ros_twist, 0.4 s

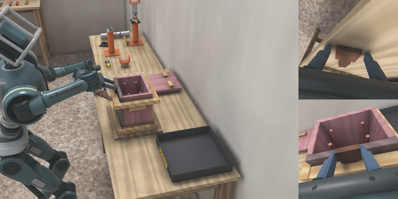R 522 66 273, 88 -10 -46, -11 -99 0, 53. L 510 435 16, 23 -51 -83, 92 39 1, 75. Base. Camera 149 -1497 1241, 29 78 -56, 93 -36 0

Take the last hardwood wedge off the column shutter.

right_twist: {linear: {x: -0.002, y: -0.001, z: 0.114}, angular: {x: 0.00, y: 0.00, z: 0.00}}
right_gripper: {position: 0.043}
left_twist: {linear: {x: 0.000, y: -0.021, z: 0.080}, angular: {x: 0.17, y: -0.17, z: 0.06}}
left_gripper: {position: 0.075}
cmd_vel: {linear: {x: 0.000, y: 0.000}, angular: {z: 0.000}}
